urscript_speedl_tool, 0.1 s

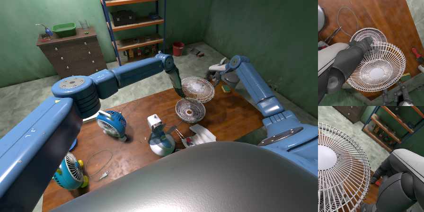R 414 692 820, -1 100 2, -46 -2 89, 34, tips 17 28 176, 20 106 178, 9 62 103, -14 57 92, -30 56 83. L 202 557 726, 87 23 44, 20 -97 10, 42, tips 79 -148 106, 38 -204 138, 6 -218 144, -25 -206 138, -56 -174 121. Camera 1014, 0 77 64, 100 0 0

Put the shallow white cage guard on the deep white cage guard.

speedl(in_tool([0.004, 0.000, 0.096, 0.00, 0.00, 0.00]), a=5) # right
rq_move(194) # right
set_thumb([0.000, 0.000, 0.000]) # right
set_index([0.000, 0.000, 0.000]) # right
set_middle([0.000, 0.000, 0.000]) # right
set_ring([0.000, 0.000, 0.000]) # right
set_little([0.000, 0.000, 0.000]) # right
speedl(in_tool([0.000, -0.093, 0.013, 0.00, 0.00, 0.00]), a=5) # left
rq_move(205) # left
set_thumb([0.000, 0.000, 0.000]) # left
set_index([0.000, 0.000, 0.000]) # left
set_middle([0.000, 0.000, 0.000]) # left
set_ring([0.000, 0.000, 0.000]) # left
set_little([0.000, 0.000, 0.000]) # left
